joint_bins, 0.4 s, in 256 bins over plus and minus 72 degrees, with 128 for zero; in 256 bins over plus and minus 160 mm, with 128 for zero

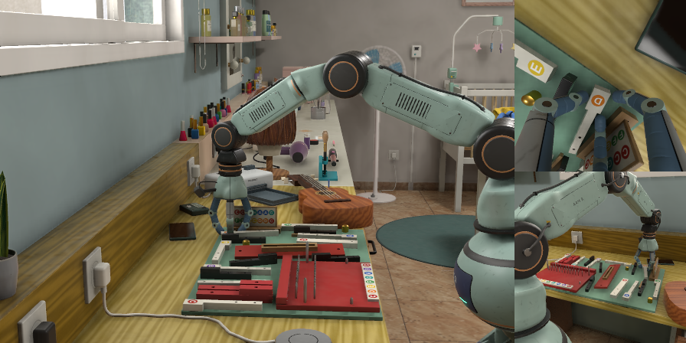R joints 19 50 63 4 56 64, 584 -205 25, 1 0 -100, 9 -100 0, 41, tips 0 -28 147, 25 14 147, -25 14 147. Torso joints 196. Base. Camera 371 1483 521, 8 -98 -20, -100 -8 -1

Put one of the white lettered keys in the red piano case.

128 128 128 128 128 128 30 128 134 127 122 125 127 133 125 128 128 128 128 128
